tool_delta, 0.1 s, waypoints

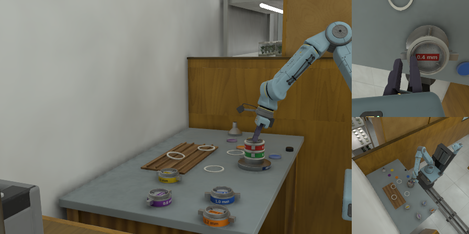R 297 379 1476, -35 93 -5, 12 10 99, 16. Base. Camera 505, 0 19 98, 100 2 0

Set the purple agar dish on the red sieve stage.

R510518480500500500540 B500501500
